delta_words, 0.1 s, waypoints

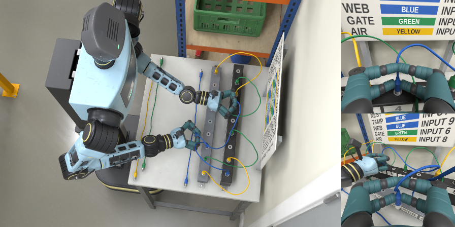R 51 1706 517, 92 22 31, 31 3 -95, 0, tips 19 -4 106, 19 5 106, -19 11 107, -19 -11 107. L 211 1723 638, 97 5 -22, -22 1 -98, 0, tips 19 4 107, 19 -5 106, -19 -12 108, -19 10 107. Base. Camera 1849, -4 94 33, 100 4 0

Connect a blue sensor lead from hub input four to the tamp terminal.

R right 24 down 10 away 12 tipnear 1 cw 14 tipright 7t500512490i500483481m500481481r500519481 L left 1 down 1 tipaway 0t500487488i500519480m500520480r500480481 B501500500
